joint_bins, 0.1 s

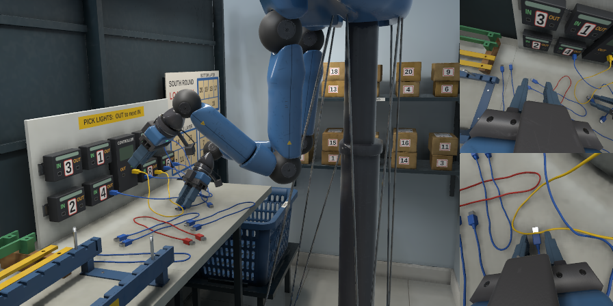R joints -17 -2 94 29 -64 -49, 483 9 24, 32 55 -77, 86 -50 0, 34. L joints 29 -7 139 20 -91 -21, 458 338 248, 70 0 -71, -1 -100 0, 34. Torso joints 741. Base. Camera -189 1410 495, 33 -93 -19, -94 -33 -3

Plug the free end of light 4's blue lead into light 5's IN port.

128 128 128 128 128 128 0 128 128 128 128 128 128 92 128 128 128 128
